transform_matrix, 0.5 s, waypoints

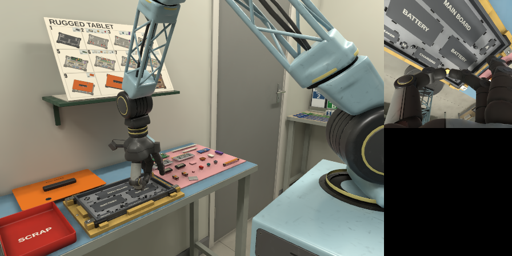R 645 99 61, 2 -9 -100, 52 -85 9, 4, tips 0 -16 158, 30 96 176, 0 12 160, -30 96 176. Base. Camera -9 570 461, 66 -71 -25, -73 -68 0
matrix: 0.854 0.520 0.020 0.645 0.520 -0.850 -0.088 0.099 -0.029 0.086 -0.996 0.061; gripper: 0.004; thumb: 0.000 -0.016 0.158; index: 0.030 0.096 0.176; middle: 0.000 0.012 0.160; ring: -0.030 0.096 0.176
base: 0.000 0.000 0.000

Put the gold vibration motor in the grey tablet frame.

matrix: 1.000 0.010 -0.008 0.636 0.008 -0.989 -0.147 0.193 -0.009 0.147 -0.989 0.055; gripper: 0.000; thumb: 0.000 -0.011 0.155; middle: 0.000 0.005 0.157
